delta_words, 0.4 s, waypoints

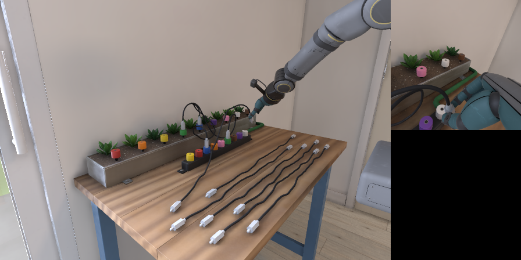R 220 225 896, -50 84 20, 38 1 92, 3, tips 14 30 104, 13 52 106, 5 38 52. Base. Camera 354, 0 30 95, 100 1 0

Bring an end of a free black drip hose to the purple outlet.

R left 32 down 23 away 20 tipaway 6 cw 11 tipleft 11 close 3t501511496i501489497m500499501 B500500500
